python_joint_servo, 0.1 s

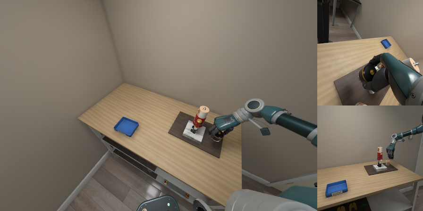R joints 105 97 -124 98 125 -68 -93, 343 -411 170, -1 1 -100, 17 99 1, 48, tips 15 13 124, 23 76 126, 6 76 126, -10 43 56, -22 42 51. Torso joints 841. Base. Camera 130 -25 713, 68 -15 -72, -22 -97 0
arm.servo_j([1.825, 1.695, -2.168, 1.708, 2.187, -1.184, -1.615])
arm.gripper.move(0.048)
arm.move_thumb(0.015, 0.013, 0.124)
arm.move_index(0.023, 0.076, 0.126)
arm.move_middle(0.006, 0.076, 0.126)
arm.move_ring(-0.010, 0.043, 0.056)
arm.move_little(-0.022, 0.042, 0.051)
torso.move(0.841)
base.move(0.000, 0.000, 0.000)

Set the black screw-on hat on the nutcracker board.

arm.servo_j([1.688, 1.705, -2.235, 1.701, 2.264, -0.874, -1.584])
arm.gripper.move(0.032)
arm.move_thumb(0.016, 0.032, 0.121)
arm.move_index(0.022, 0.067, 0.124)
arm.move_middle(0.006, 0.066, 0.123)
arm.move_ring(-0.010, 0.044, 0.056)
arm.move_little(-0.021, 0.041, 0.051)
